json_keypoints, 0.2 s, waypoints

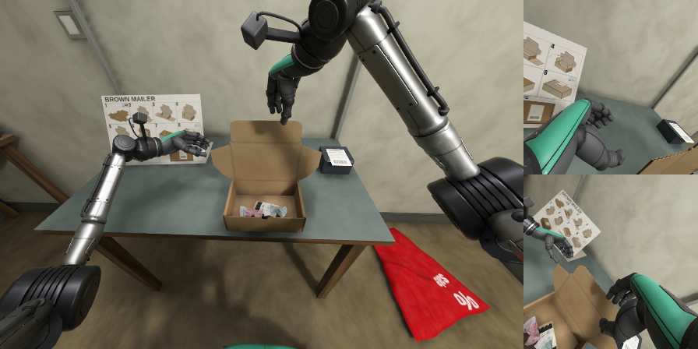R 549 -18 1137, 13 3 -99, 92 37 13, 35, tips 15 22 124, 21 72 125, 4 71 125, -13 72 122, -28 75 109. L 656 228 970, 12 -88 -46, -99 -11 -5, 54, tips 15 -12 125, 21 -81 126, 4 -81 126, -12 -82 122, -28 -83 109. Base. Camera 146 4 1299, 75 4 -66, 4 -100 -1
{"right": {"points": [532.6, -21.3, 1256.2, 523.6, -28.3, 1133.7, 573.8, -7.8, 1141.0], "thumb": [14.6, 22.0, 123.9], "index": [21.3, 72.0, 125.1], "middle": [3.7, 71.3, 124.9], "ring": [-12.6, 72.2, 121.6], "little": [-27.9, 74.7, 109.2]}, "left": {"points": [641.7, 333.6, 1025.6, 619.1, 224.3, 968.3, 692.2, 232.1, 971.8], "thumb": [14.8, -12.4, 124.5], "index": [20.9, -81.2, 125.5], "middle": [4.4, -80.8, 125.5], "ring": [-12.2, -81.7, 121.5], "little": [-27.8, -83.0, 109.1]}, "base": [0.0, 0.0, 0.000]}

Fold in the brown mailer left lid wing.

{"right": {"points": [563.9, 22.1, 1256.0, 553.9, 16.4, 1133.4, 606.7, 29.7, 1140.8], "thumb": [14.6, 21.7, 123.9], "index": [21.3, 72.0, 125.0], "middle": [3.7, 71.4, 124.9], "ring": [-12.6, 72.6, 121.6], "little": [-27.8, 75.4, 109.2]}, "left": {"points": [652.0, 326.3, 1015.9, 630.2, 210.6, 972.3, 703.1, 219.4, 974.6], "thumb": [14.9, -12.0, 124.5], "index": [20.9, -81.1, 125.5], "middle": [4.4, -80.6, 125.5], "ring": [-12.6, -81.9, 121.5]}}
